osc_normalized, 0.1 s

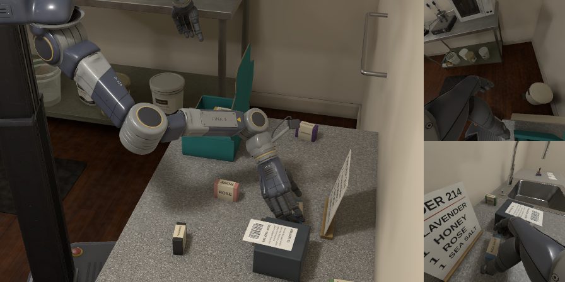R 652 -398 57, 55 -8 -83, -14 -99 0, 83, tips 15 -2 125, 21 95 126, 4 96 125, -12 96 122, -27 94 107. L 420 233 240, 31 -21 -93, 13 -95 27, 96, tips 15 12 123, 21 -106 124, 4 -106 125, -13 -107 122, -28 -104 102. Base. Camera 377 -1511 1031, 4 82 -57, 100 -5 0

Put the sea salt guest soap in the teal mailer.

[0.002, -0.002, -0.041, 0.000, 0.000, 0.000, -0.73, 0.000, 0.000, 0.000, 0.000, 0.000, 0.000, 0.000, 0.000, 0.000, 0.000, 0.000, 0.000, 0.000, 0.000, 0.000, 0.000, 0.000, 0.000, 0.000, 0.000, 0.000, -1.00, 0.000, 0.000, 0.000, 0.000, 0.000, 0.000, 0.000, 0.000, 0.000, 0.000, 0.000, 0.000, 0.000, 0.000, 0.000, 0.000, 0.000, 0.000]
